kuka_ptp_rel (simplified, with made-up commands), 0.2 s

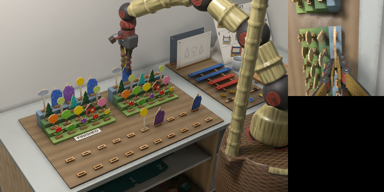R joints -32 40 18 62 0 59 103, 657 397 169, 0 0 -100, 95 32 0, 3. Torso joints 258. Base. Camera -1031 849 1155, 80 -26 -55, -28 -96 4

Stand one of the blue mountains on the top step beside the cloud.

PTP_REL {A1 0.02, A2 0.27, A3 0.11, A4 -0.08, A5 -0.02, A6 -0.25, A7 0.24}
GRIP(0.3)
